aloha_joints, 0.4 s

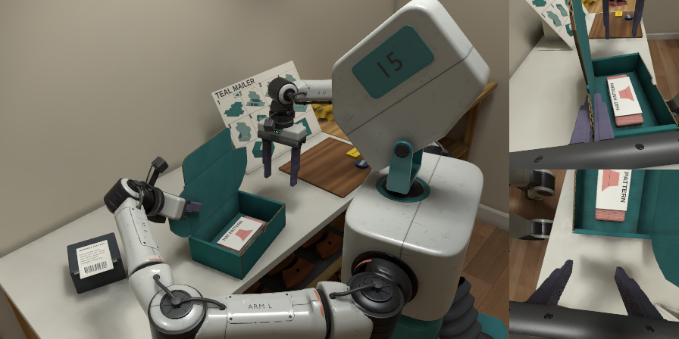R joints 111 45 -90 101 -71 99 -28, 442 -195 920, 2 6 -100, 100 -7 1, 76. L joints 96 40 -84 75 -45 70 -58, 551 66 952, 0 -79 -61, -100 0 0, 3. Torso joints 203. Base. Camera -58 747 1606, 45 -72 -52, -86 -50 -5
[1.679, 0.695, -1.474, 1.308, -0.783, 1.224, -1.021, 0.02, 1.938, 0.792, -1.566, 1.767, -1.242, 1.720, -0.488, 0.60, 0.203, 0.000, 0.000, 0.000]

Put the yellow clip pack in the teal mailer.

[1.677, 0.695, -1.475, 1.309, -0.783, 1.222, -1.021, 0.00, 1.949, 1.075, -1.576, 1.838, -1.259, 1.769, -0.647, 0.56, 0.204, 0.000, 0.000, 0.000]
